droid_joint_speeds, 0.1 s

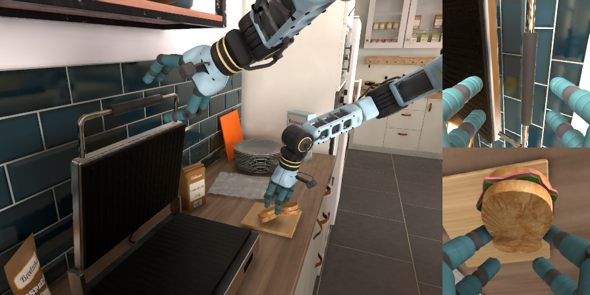R joints 45 48 -72 93 -132 68 150, 499 -247 81, 23 -5 -97, 20 98 0, 40, tips 18 -27 131, 19 29 132, -19 24 131, -19 -24 131. L joints 117 32 -116 102 -133 55 88, 655 100 453, 87 -5 -49, 49 -2 87, 61, tips 19 39 131, 19 -39 131, -19 -39 131, -19 38 131. Torso joints 814. Camera 342 596 540, 36 -88 -31, -93 -37 -1

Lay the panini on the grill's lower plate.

[-0.09, -0.01, -0.20, -0.03, -0.29, -0.28, 0.24, 0.78, 0.000, 0.000, 0.000, 0.000, 0.000, 0.000, 0.000, 0.000, 0.000, 0.000, 0.000, 0.000, 0.00, 0.00, 0.00, 0.00, 0.00, 0.00, 0.00, 0.45, 0.000, 0.000, 0.000, 0.000, 0.000, 0.000, 0.000, 0.000, 0.000, 0.000, 0.000, 0.000, -0.001]
